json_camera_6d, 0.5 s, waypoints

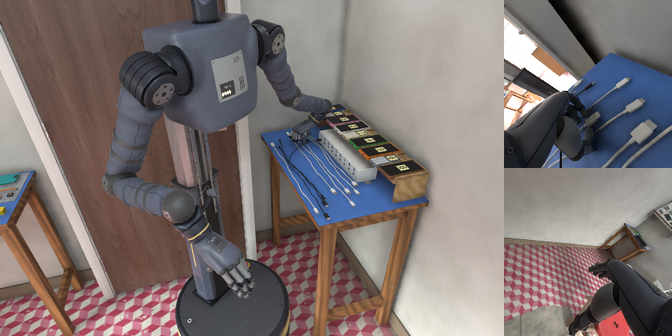R -54 263 820, 5 84 54, 87 23 -43, 96, tips 15 -12 123, 21 106 124, 4 106 125, -13 107 122, -28 104 102. L 238 -127 1710, -1 84 54, 99 -8 14, 10, tips 15 -28 106, 18 -64 107, 6 -44 74, -10 -40 66, -21 -39 60. Base. Camera 830, -5 -84 -54
{"right": {"position": [-0.054, 0.263, 0.820], "rotation": [0.482, -0.497, 0.722, 0.875, 0.225, -0.429], "gripper": 0.096, "thumb": [0.015, -0.012, 0.123], "index": [0.021, 0.106, 0.124], "middle": [0.004, 0.106, 0.125], "ring": [-0.013, 0.107, 0.122], "little": [-0.028, 0.104, 0.102]}, "left": {"position": [0.238, -0.127, 1.710], "rotation": [-0.161, -0.531, 0.832, 0.987, -0.077, 0.142], "gripper": 0.010, "thumb": [0.015, -0.028, 0.106], "index": [0.018, -0.064, 0.107], "middle": [0.006, -0.044, 0.074], "ring": [-0.010, -0.040, 0.066], "little": [-0.021, -0.039, 0.060]}, "base": [0.000, 0.000, 0.000]}

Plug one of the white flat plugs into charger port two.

{"right": {"position": [-0.053, 0.261, 0.821], "rotation": [0.482, -0.495, 0.723, 0.875, 0.225, -0.429], "gripper": 0.096, "thumb": [0.015, -0.012, 0.123], "index": [0.021, 0.106, 0.124], "middle": [0.004, 0.106, 0.125], "ring": [-0.013, 0.107, 0.122], "little": [-0.028, 0.104, 0.102]}, "left": {"position": [0.237, -0.124, 1.713], "rotation": [-0.164, -0.527, 0.834, 0.986, -0.071, 0.149], "gripper": 0.003, "thumb": [0.018, -0.033, 0.106], "index": [0.019, -0.059, 0.107], "middle": [0.006, -0.044, 0.074], "ring": [-0.010, -0.040, 0.066], "little": [-0.021, -0.039, 0.060]}, "base": [0.000, 0.000, 0.000]}
